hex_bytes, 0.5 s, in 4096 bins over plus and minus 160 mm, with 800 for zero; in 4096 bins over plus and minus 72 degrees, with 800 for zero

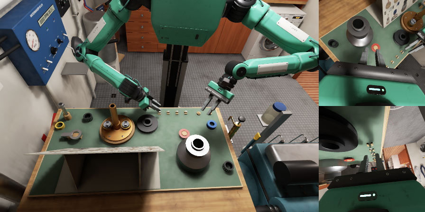R 35 718 605, 72 70 4, -6 0 100, 22. L 244 590 489, -47 77 -44, -69 -1 73, 22. Base. Camera 1685, 4 76 65, 100 -6 0

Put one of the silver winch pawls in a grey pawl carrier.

8B47F7938800800800CD4800800800800800800CC7800800800
